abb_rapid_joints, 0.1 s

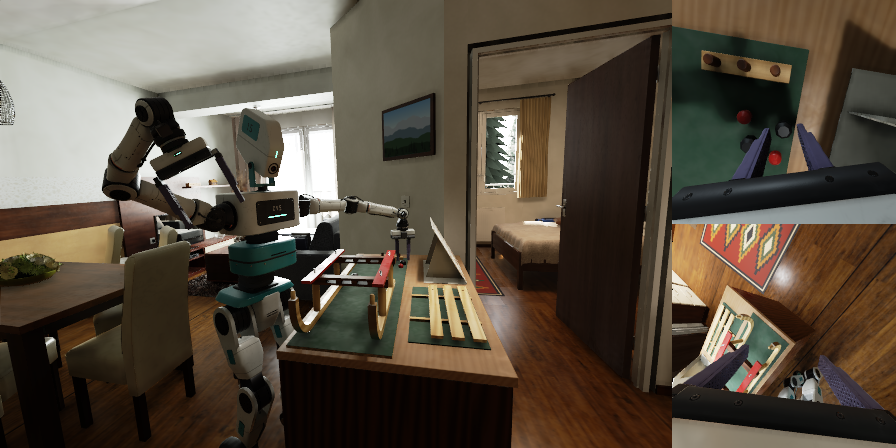R joints -6 115 33 79 -49 101 -129, 408 -435 445, 26 32 -91, -60 -69 -42, 128. L joints 79 76 -97 38 -77 77 -90, 358 738 47, 0 0 -100, 78 63 0, 48. Torso joints 386. Base. Camera 1106 -858 504, -60 79 -14, 80 60 -5
T_ROB_R: MoveAbsJ [-5.7,115.0,33.3,79.2,-49.4,101.1,-129.1], vmax, fine, tool0;
T_ROB_R: g_MoveTo 128.0;
T_ROB_L: MoveAbsJ [78.7,75.8,-96.9,37.8,-77.4,76.9,-90.4], vmax, fine, tool0;
T_ROB_L: g_MoveTo 48.3;
Set_torso [385.5];
Set_base [0.0,0.0,0.0];

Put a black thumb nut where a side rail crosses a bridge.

T_ROB_L: MoveAbsJ [75.4,74.5,-96.8,35.9,-75.0,74.6,-91.5], vmax, fine, tool0;
Set_base [0.0,0.1,0.0];
